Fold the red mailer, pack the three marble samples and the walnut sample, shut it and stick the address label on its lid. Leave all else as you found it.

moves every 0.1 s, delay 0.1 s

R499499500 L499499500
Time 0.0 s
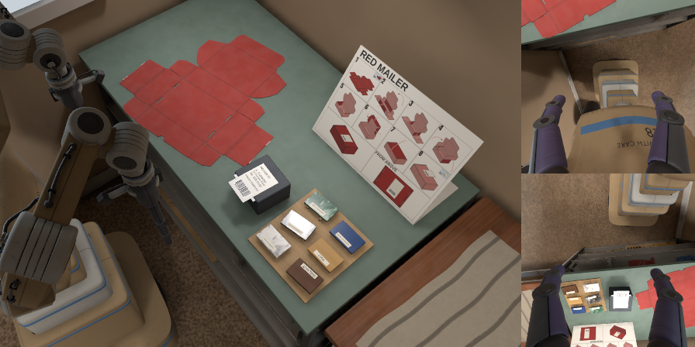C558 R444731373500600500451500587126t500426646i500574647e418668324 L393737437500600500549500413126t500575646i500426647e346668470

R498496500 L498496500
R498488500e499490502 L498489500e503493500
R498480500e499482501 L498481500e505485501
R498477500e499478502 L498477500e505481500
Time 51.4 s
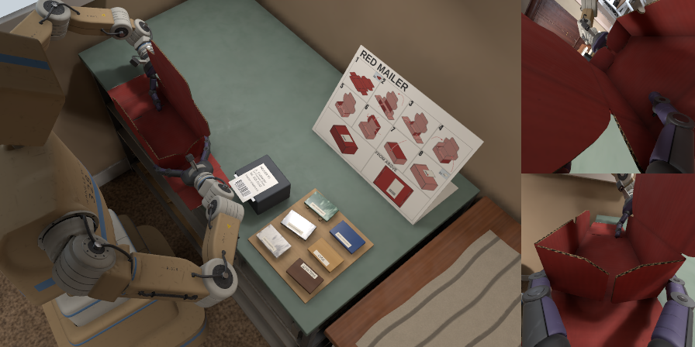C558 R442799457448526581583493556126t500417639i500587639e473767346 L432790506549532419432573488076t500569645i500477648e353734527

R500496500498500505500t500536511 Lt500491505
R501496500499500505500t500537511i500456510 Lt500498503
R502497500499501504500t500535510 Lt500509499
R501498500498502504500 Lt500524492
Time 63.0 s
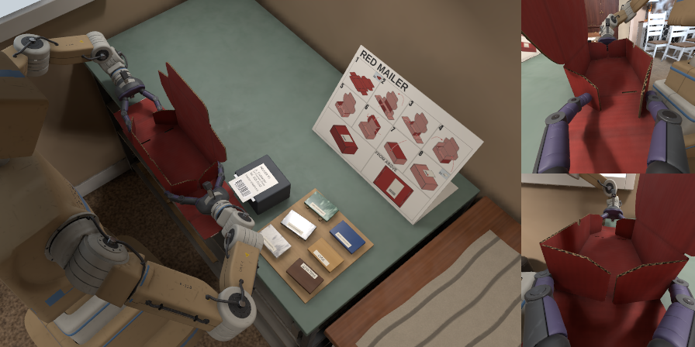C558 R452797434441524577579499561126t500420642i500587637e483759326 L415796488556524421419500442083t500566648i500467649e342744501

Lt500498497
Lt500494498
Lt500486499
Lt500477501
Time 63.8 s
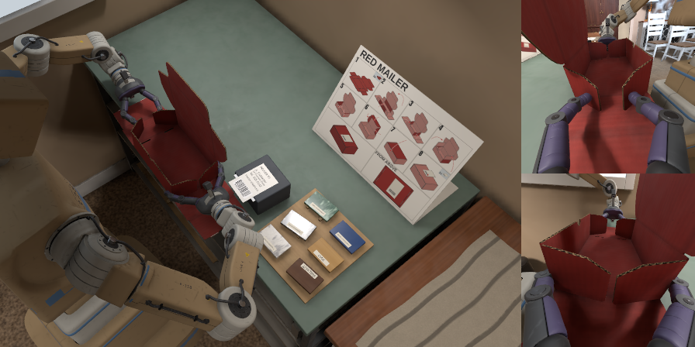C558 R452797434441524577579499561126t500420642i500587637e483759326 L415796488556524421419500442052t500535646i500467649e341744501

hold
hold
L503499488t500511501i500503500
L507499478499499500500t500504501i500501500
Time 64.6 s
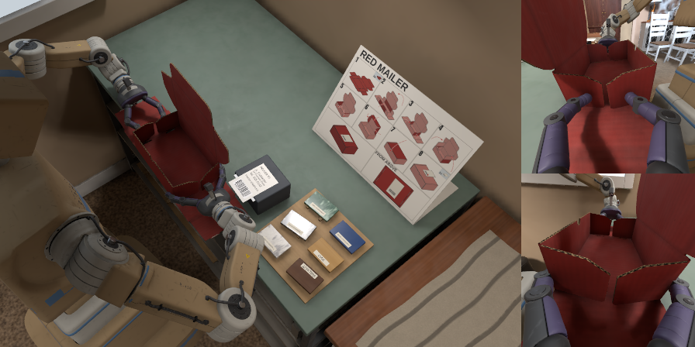C558 R453798433442524578580500560126t500420642i500587636e483759325 L419796480558524422420500440050t500534645i500467648e338747501

Rt500533508i500448512 L515498475t500530500i500470497
L516498473500502499500t500534500i500468497
L515499477t500529497i500471496
L511498483t500517497i500483496
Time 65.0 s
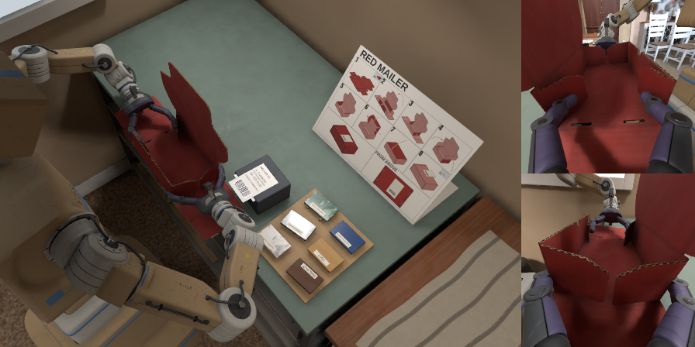C558 R452797433441524577580500560126t500419641i500585637e483759325 L425796472557524421419500442101t500559646i500441646e339751499

L507498487i500489497
L504498490i500490497
Lt500506499i500496499
Lt500491500i500512501
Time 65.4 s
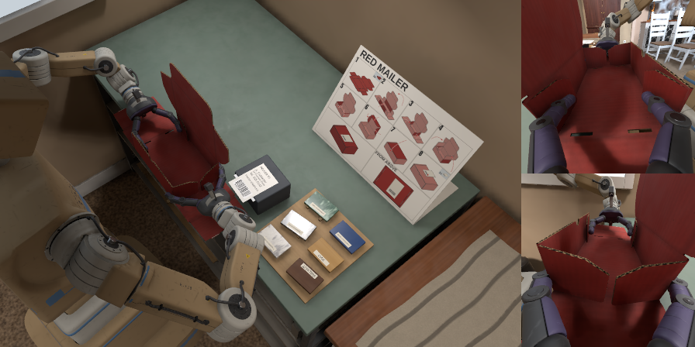C558 R453798433441524577580500560126t500419641i500585637e483759325 L427796469557524422419500441100t500559646i500442647e339752498

Lt500477500i500530499
Lt500466497i500545494
Lt500477498i500533495
Lt500497500i500506500
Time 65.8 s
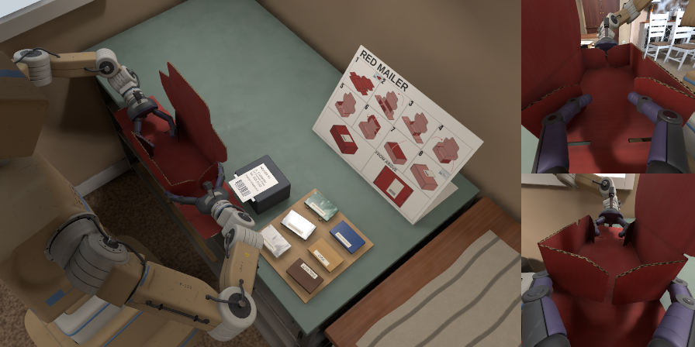C558 R452797434441524577580499560126t500419641i500585637e483760326 L428796468557524421419500442031t500529645i500481643e340753498

Lt500513502i500484504
Lt500517502i500477504
Lt500514501i500479502
Lt500510500i500484500
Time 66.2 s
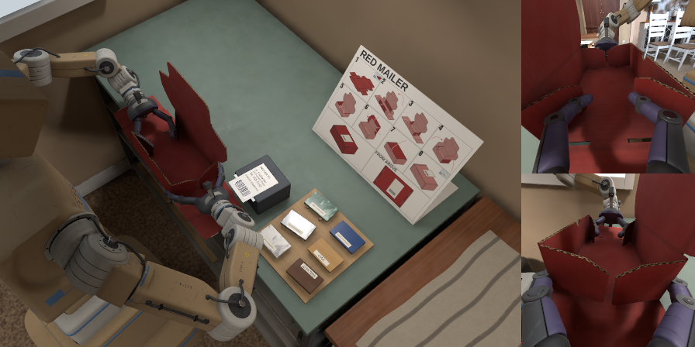C558 R452797434442524578580499560126t500419641i500585637e483760326 L427796468557524421419500442058t500541647i500467647e340753498

Lt500508500i500488500
Lt500506500i500490500
Lt500505500i500492500
Lt500504499
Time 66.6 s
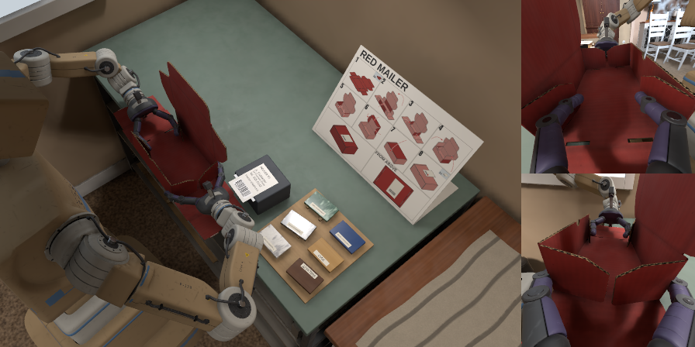C558 R452797434442524578580499560126t500419641i500585637e483760326 L428796468557524421419500442080t500550647i500453648e340753498

Rt500535509i500451511 L498498500t500487500i500514499
L491498509t500467496i500537494
L483498521t500457491i500552485
L477495531t500459484i500552475
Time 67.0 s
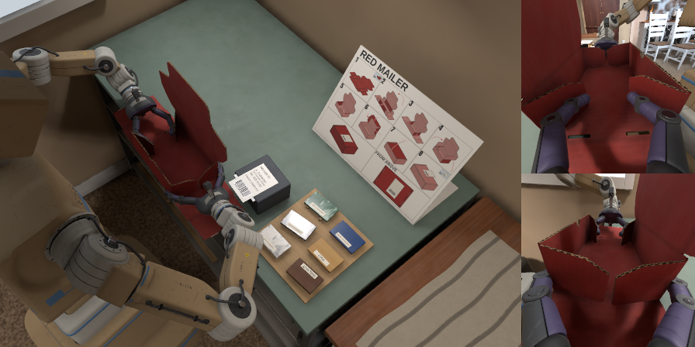C558 R452797434442524578580499560126t500419641i500585637e483760326 L425796471557524421419500442039t500529646i500473646e340752499

L472492535501500499500t500507502i500490503
L471493528509504491500t500522507i500472510
L475496515517508483500
L486497504512506488500
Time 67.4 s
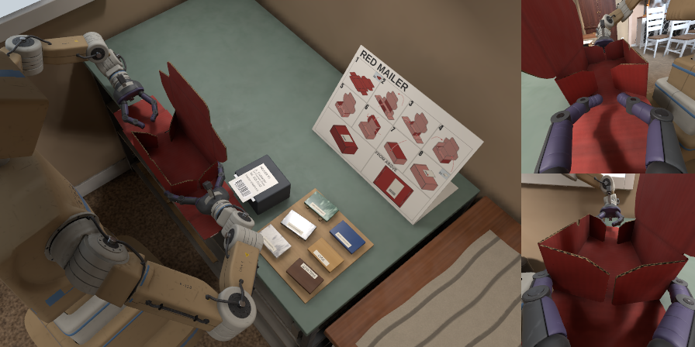C558 R452797434442524578580499560126t500419641i500585637e483760326 L414794484556526422417513445031t500526645i500479645e336745502

hold
hold
R499499499500500500500 L487499503513506487500
L475499508525511475500
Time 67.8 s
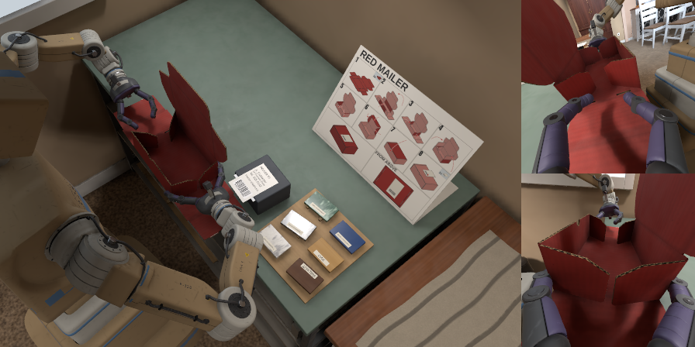C558 R452797434442524578580499560126t500419641i500585637e483760326 L410794485555529422417532454045t500531646i500470646e331742504

R499499500 L471498509528513472500
L473498508526512474500
L473498508526511474500
L473498508526512474500
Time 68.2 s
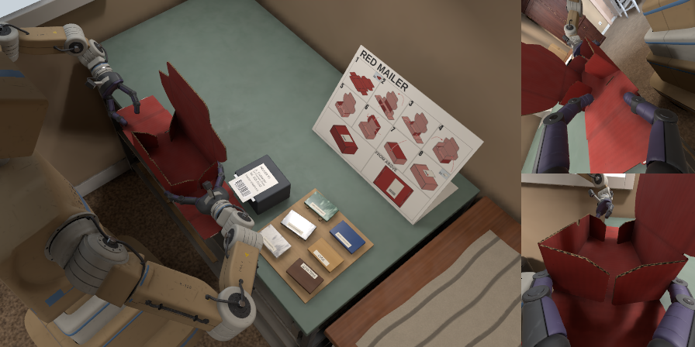C558 R452797434442524578580499560126t500419641i500585637e483760326 L400794489555537425432572485045t500531646i500470646e321737506

L473498508526512474500
L474500509525511476500
L472507512522508480500
L471515516517504486500
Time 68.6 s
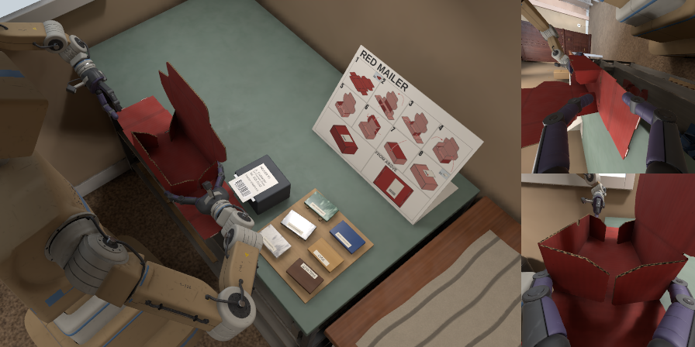C558 R452798434442524578580498560126t500419641i500585637e483760326 L388794494559543431464590526042t500529646i500470646e309732506

L470526522513499494500t500505501
L473531524508495499500
L483519515504496501500
hold
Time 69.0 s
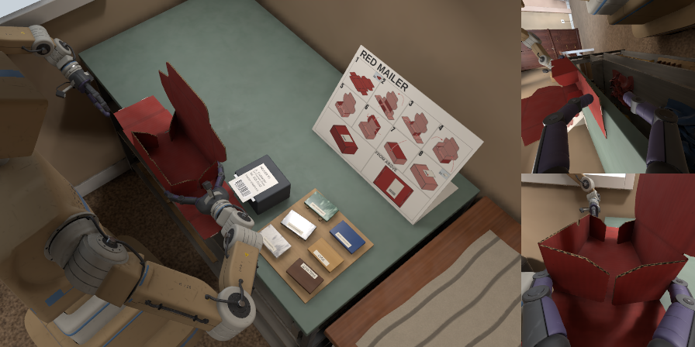C558 R452798434442524578580499560126t500419641i500585637e483760326 L377806503564548440471587540045t500531646i500470646e302733505

Lt500499500
L500498499
hold
Rt500536509i500452511 L502502500
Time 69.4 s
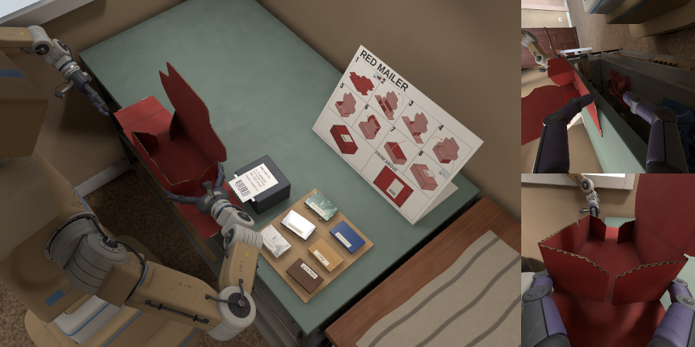C558 R452797434442524578580499560126t500419641i500585637e483760326 L376806504564549441470587540044t500531646i500470646e302733505

R499500499 L510519504
R500502499 L518534507
R500503499 L523528499
R500503499 L522510490
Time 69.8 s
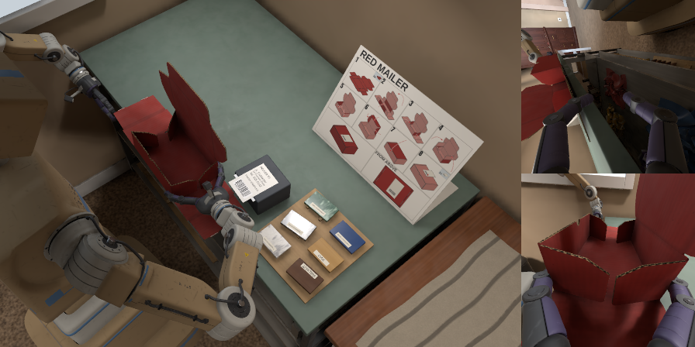C558 R452798434442524578580499560126t500419641i500586637e483760326 L381816506563549440471587540044t500531646i500470646e310739505

L513492490
R499501499499500501500 L505479493
L503467495
L504459494500501499500
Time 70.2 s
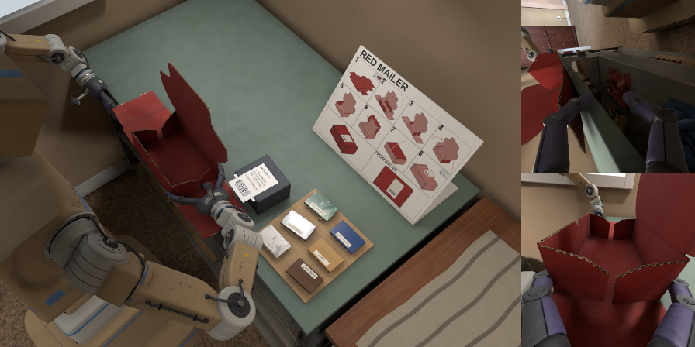C558 R452799434442524578580499560126t500419641i500586637e483760326 L386812502564549441470587540044t500531646i500470646e311739505

L509455488498502499500i500499501e490478501
L514455482496502498500e494482502
L522461477492504496500i500498501
L530467474488506495500
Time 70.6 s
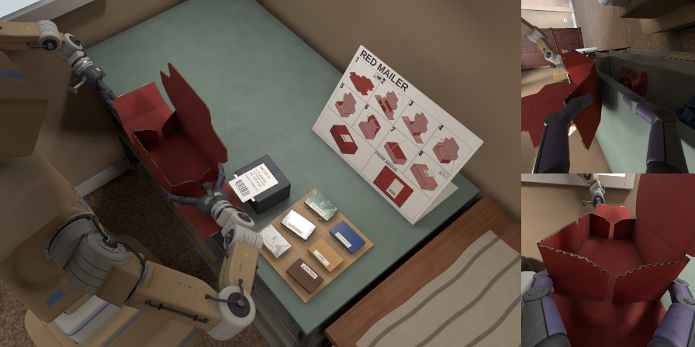C558 R452799434442524578580499560126t500419641i500586637e483760326 L392793497564546438473589538043t500531646i500471647e305730506

L539476475485507493500i500498500
L546483476483508491500i500498500
L545490477485507491500i500497500
L540495478488505493500i500496500
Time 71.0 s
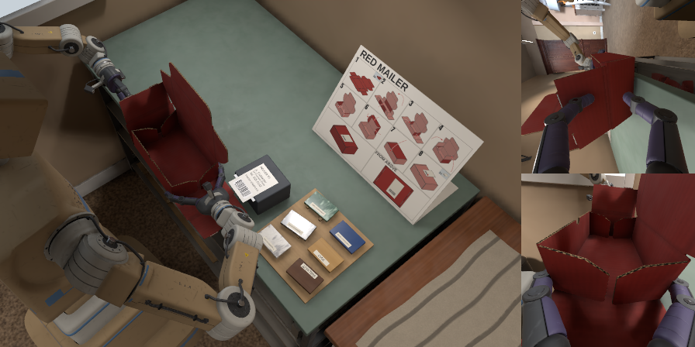C558 R452799434442524578580499560126t500419641i500586636e483760326 L409783486559523423486597519042t500531646i500472646e318735507

L524498485494502496500
L509499493i500494501
hold
Li500493502
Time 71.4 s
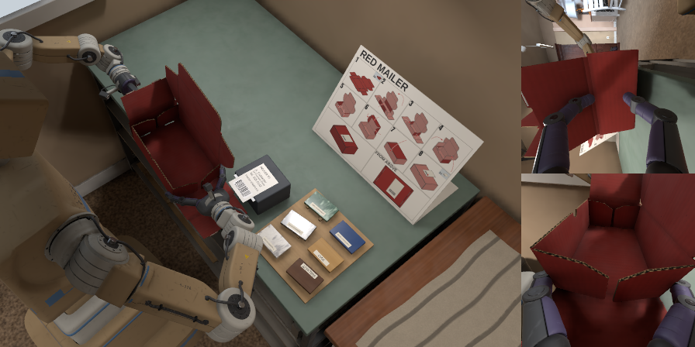C558 R453799434443524578581499559126t500420641i500587636e483760325 L417783482557514419492599511042t500531646i500472645e330742504

Li500493502
Rt500526508i500463513 L499499499501500500500i500492502
Rt500509504i500488507 L495499506502501501500
Rt500499499i500501500 L491500515504502502500i500492502
L487500520506502504500
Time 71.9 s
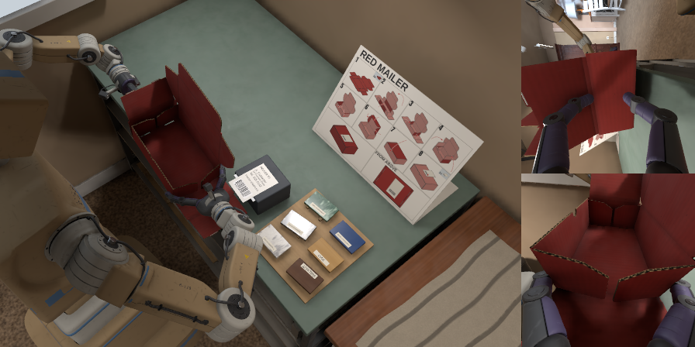C558 R453799434443524578581499559126t500419641i500588635e483760325 L416783483557514419492599512044t500531646i500470646e330741505

L484501522508501505500i500499501
Rt500497499i500500501 L483503522509500506500i500501500
Rt500506504i500489507 L484505520509500506500i500502500
Rt500517507i500473511 L490503511506500504500i500503500
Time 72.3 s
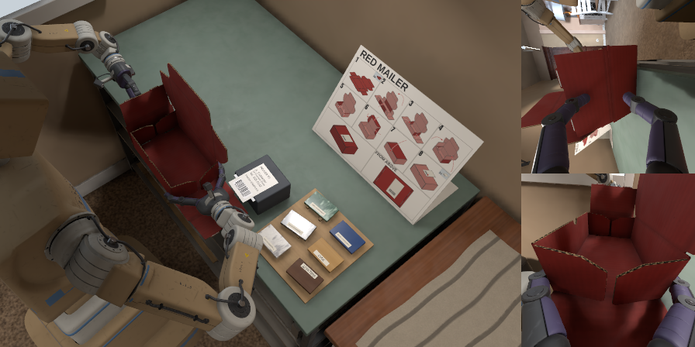C558 R452799434442524578580499560126t500415639i500590635e483760326 L410784492554526420485596522049t500531646i500465648e331734506

Rt500527510i500459513 Li500503500
Rt500521507i500467511 L499499500i500503499
Rt500518507i500472510
Rt500517507i500474510 Li500502499
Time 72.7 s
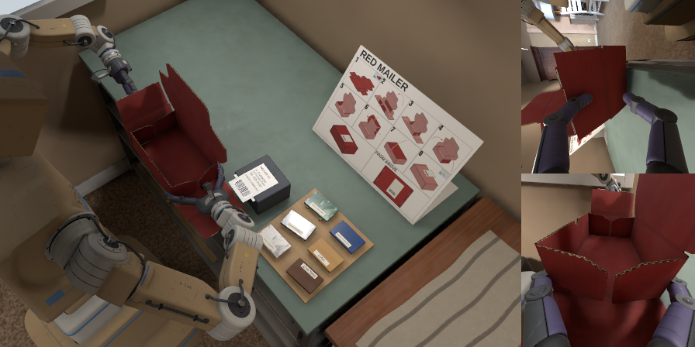C558 R452799434442524578580499560126t500418640i500585637e483760326 L408785496553532422482595527046t500531646i500468647e331732507

hold
Rt500516506i500476509
Rt500515506i500479509
Rt500510505i500485507
Rt500503502i500495503
Rt500499499i500501500 Li500499500
Rt500498498i500502499
Ri500501500
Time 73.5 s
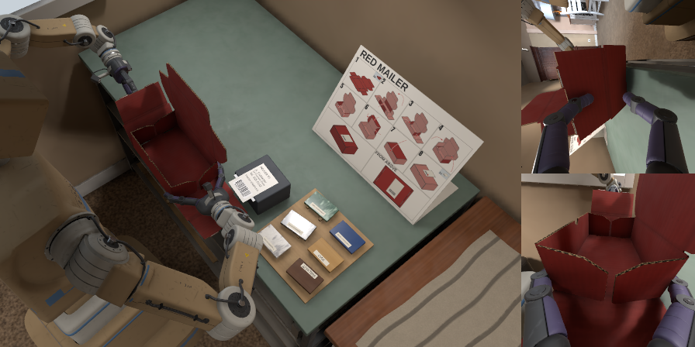C558 R452799434442524578580499560126t500416640i500588636e483760326 L408785496553532422482595527044t500531646i500470646e331732507

hold
hold
hold
Ri500497502
